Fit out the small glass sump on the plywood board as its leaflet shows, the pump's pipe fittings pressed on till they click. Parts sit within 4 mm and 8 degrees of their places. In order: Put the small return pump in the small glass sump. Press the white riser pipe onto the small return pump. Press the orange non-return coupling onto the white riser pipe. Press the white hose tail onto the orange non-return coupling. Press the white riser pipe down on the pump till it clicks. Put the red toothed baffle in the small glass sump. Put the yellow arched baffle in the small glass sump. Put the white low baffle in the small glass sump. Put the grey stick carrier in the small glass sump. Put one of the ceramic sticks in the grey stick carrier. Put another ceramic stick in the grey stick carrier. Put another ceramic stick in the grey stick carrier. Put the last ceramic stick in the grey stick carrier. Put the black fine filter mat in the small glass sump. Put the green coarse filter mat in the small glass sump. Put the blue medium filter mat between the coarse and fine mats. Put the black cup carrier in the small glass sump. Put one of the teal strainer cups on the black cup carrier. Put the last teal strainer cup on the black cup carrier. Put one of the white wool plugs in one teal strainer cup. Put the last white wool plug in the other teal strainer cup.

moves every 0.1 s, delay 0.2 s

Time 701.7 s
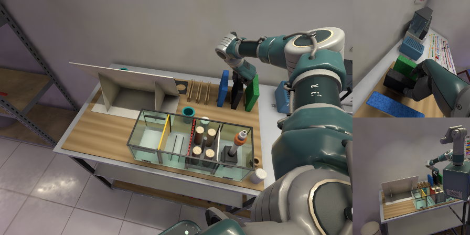C555 R578643404504598517598500479024t515520624i515573625m506543574r490540566l479539559e573559329 E472554

hold
Rt500503500i500498500
Rt500505500i500495500
hold
Rt500504500i500495500
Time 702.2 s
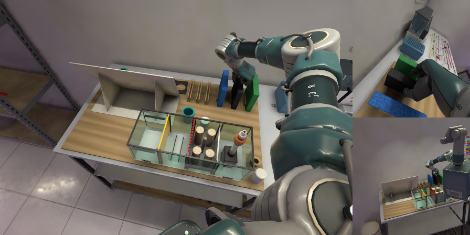C555 R578643404504598518598500479022t515522624i515572625m506543574r490540566l479539559e573559329 E472554

Rt500503500i500495500
Rt500503500i500495500
Rt500504500i500495500
Rt499500500i500499500
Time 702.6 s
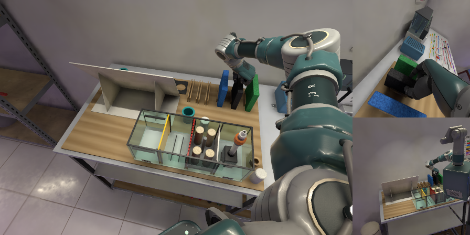C555 R578643404504598518598500479014t515526624i515566625m506543574r490540566l479539559e573559329 E472554

Rt500504499i500495498m500500499r500500499
Rt501508498i501491497m500500497r500500497l500500497
Rt501511497i501489497l501500497
Rm500500497r500500497
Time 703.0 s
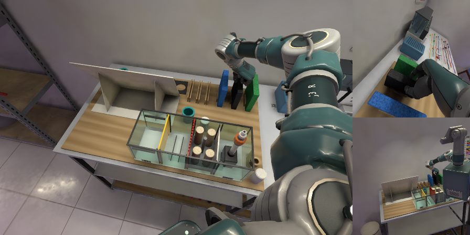C555 R578643404504598517598500479012t515527624i515564625m506543573r490540565l479539559e573559329 E472554

Rt501511497m500500497r500500497l501501498
Rm500500497r500500497l501500498
Rm500500497r500500497l500500498
Ri502491498m500500497r500500497l500500498
